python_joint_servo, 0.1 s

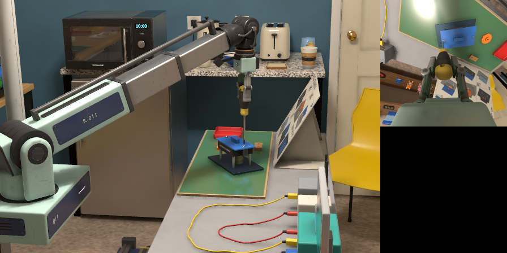R joints -47 107 179 175 1 -107 19, 577 575 275, -1 1 -100, -48 88 1, 32. Torso joints 580. Base. Camera 763 -1479 779, -17 94 -28, 98 17 -2
arm.servo_j([-0.825, 1.861, 0.179, 0.175, 0.014, -1.862, 0.325])
arm.gripper.move(0.032)
torso.move(0.580)
base.move(0.000, 0.000, 0.000)

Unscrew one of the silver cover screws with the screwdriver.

arm.servo_j([-0.825, 1.862, 0.178, 0.174, 0.021, -1.852, 1.007])
arm.gripper.move(0.000)
